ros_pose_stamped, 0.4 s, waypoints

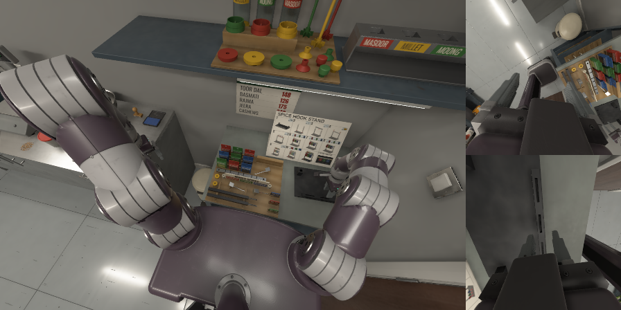R 440 -405 98, -17 -15 -97, -97 -16 19, 36. L 255 420 392, 0 1 -100, 76 -65 0, 94. Base. Camera 10 16 978, 52 13 -85, 24 -97 0
right_pose: {position: {x: 0.4397, y: -0.4047, z: 0.0983}, orientation: {x: 0.762, y: -0.638, z: -0.019, w: 0.112}}
right_gripper: {position: 0.0361}
left_pose: {position: {x: 0.2550, y: 0.4204, z: 0.3922}, orientation: {x: -0.908, y: -0.419, z: -0.003, w: 0.002}}
left_gripper: {position: 0.0940}
base: {forward: 0.0000, left: 0.0000, turn_left: 0.000}

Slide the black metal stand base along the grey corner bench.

right_pose: {position: {x: 0.4462, y: -0.4484, z: 0.0563}, orientation: {x: 0.727, y: -0.675, z: -0.014, w: 0.122}}
left_pose: {position: {x: 0.2543, y: 0.4203, z: 0.3926}, orientation: {x: -0.908, y: -0.419, z: -0.003, w: 0.003}}
base: {forward: -0.0003, left: -0.0004, turn_left: 0.000}
